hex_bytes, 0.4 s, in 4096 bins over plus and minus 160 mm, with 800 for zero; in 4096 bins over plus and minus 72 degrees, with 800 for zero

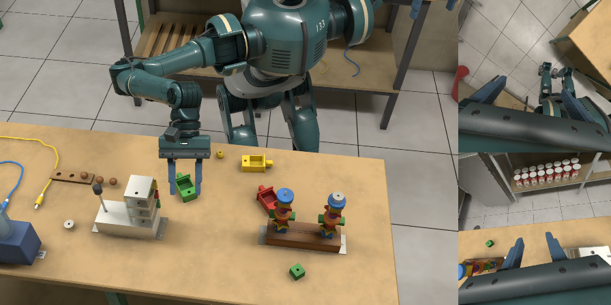R -97 865 656, 0 77 -64, -100 0 1, 44. L 561 738 1180, 0 100 0, -93 0 -36, 110. Base. Camera 1114, 0 75 66, 100 0 0

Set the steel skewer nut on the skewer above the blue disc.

7D6CC88CE8337FE7CA988800800800800800800000800800800
